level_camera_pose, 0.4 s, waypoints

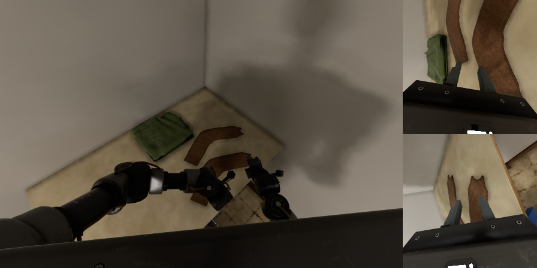R 239 746 353, -1 66 75, 31 72 -62, 39. L 22 746 298, -20 69 70, 28 72 -63, 38. Base. Head -5 55. Camera 1629, 0 82 57, 100 0 0
R560686338499566575531572438039 L506686325480569570528572437038 B500500500 E500500

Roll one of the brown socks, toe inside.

R558687345494571571553562442039 L500687329477577560569556454038
